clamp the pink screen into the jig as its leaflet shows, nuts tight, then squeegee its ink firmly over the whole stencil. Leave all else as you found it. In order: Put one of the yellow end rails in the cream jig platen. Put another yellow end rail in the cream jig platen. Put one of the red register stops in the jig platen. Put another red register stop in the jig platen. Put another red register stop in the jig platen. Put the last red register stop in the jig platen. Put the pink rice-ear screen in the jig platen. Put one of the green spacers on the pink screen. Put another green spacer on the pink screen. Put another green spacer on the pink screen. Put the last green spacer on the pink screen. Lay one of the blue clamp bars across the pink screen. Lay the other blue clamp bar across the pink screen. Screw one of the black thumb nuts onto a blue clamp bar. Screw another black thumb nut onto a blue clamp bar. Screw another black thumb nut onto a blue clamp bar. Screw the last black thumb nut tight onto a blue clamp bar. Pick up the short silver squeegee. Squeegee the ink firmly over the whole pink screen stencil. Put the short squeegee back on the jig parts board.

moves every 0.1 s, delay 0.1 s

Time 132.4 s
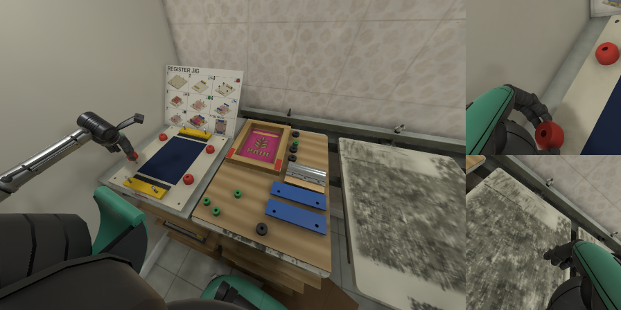C545 R624582269503600500552498585096t515488623i521606624m504606625r487607622l472604602e599587182 L392606363500600500561500421030t516476624i524431625m506432625r490457556l478459551e385554262 E530538

hold
hold
hold
L502502501
L501504502
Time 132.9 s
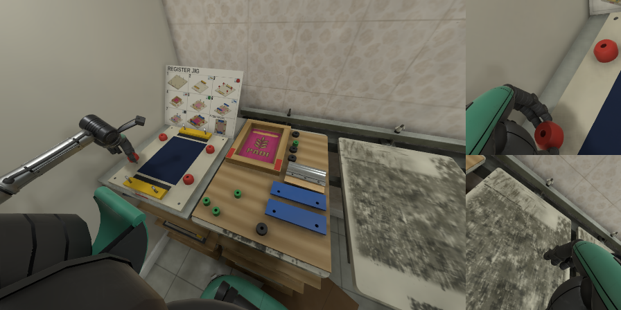C545 R624582269503600500552498585096t515488623i521606624m504606625r487607622l472604602e599587182 L392607363500600500561500421030t515476624i524431625m506431625r490457556l478459551e385554262 E530538

L501505502
L502504501
L503505500
L503506500
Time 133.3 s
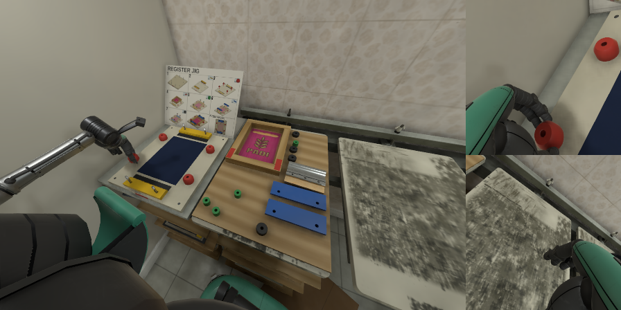C545 R624582269503600500552498585096t515488623i521606624m504606625r487607622l472604602e599587182 L392608363500600500561500420030t515476624i524431625m506431625r490457556l478459551e385554262 E530538

L503507501
L503507501
L502507501
L502507501
